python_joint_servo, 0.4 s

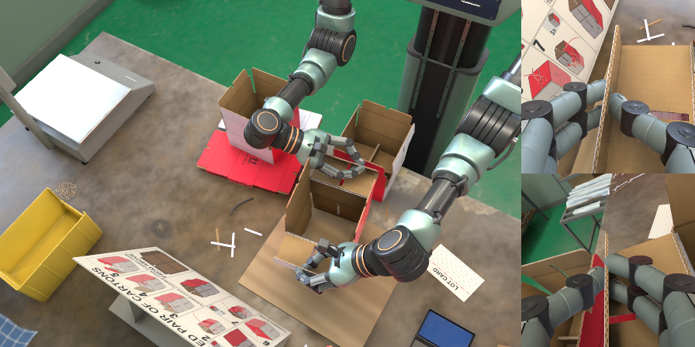R joints 11 -3 89 63 -113 25, 404 -19 207, -32 84 -43, 91 15 -39, 0, tips 0 -8 145, 12 6 146, -12 4 146. L joints 40 -8 54 36 -75 13, 677 7 201, 26 -67 -70, -96 -26 -12, 0, tips 0 6 144, 12 -6 146, -12 -6 146. Torso joints 894. Base. Camera 943 203 1151, -37 -36 -85, -55 83 -12
right.servo_j([0.193, -0.060, 1.552, 1.095, -1.970, 0.444])
right.gripper.move(0.000)
right.move_thumb(0.000, -0.008, 0.145)
right.move_index(0.012, 0.006, 0.146)
right.move_middle(-0.012, 0.004, 0.146)
left.servo_j([0.699, -0.141, 0.951, 0.621, -1.307, 0.221])
left.gripper.move(0.000)
left.move_thumb(0.000, 0.006, 0.144)
left.move_index(0.012, -0.006, 0.146)
left.move_middle(-0.012, -0.006, 0.146)
torso.move(0.894)
base.move(0.000, 0.000, 0.000)

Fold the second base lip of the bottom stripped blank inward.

right.servo_j([0.199, -0.060, 1.524, 1.087, -1.970, 0.443])
right.move_thumb(0.000, 0.022, 0.125)
right.move_index(0.012, -0.020, 0.131)
right.move_middle(-0.012, -0.019, 0.132)
left.servo_j([0.701, -0.141, 0.943, 0.622, -1.304, 0.218])
left.move_thumb(0.000, -0.021, 0.127)
left.move_index(0.012, 0.024, 0.126)
left.move_middle(-0.012, 0.017, 0.133)
